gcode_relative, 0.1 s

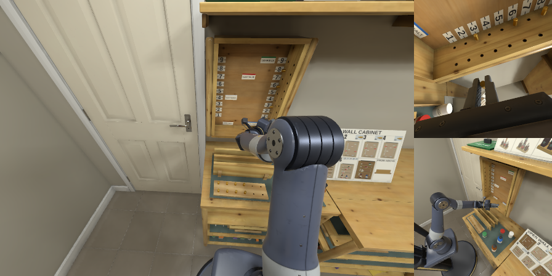R 678 7 1163, 82 -57 -1, -1 -4 100, 10. Base. Camera 23 176 1563, 73 20 -65, 26 -97 0

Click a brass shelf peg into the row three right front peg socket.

G91 G1 X16.3 Y-1.0 Z1.0 A-0.6 B0.1 C0.1 S0.0
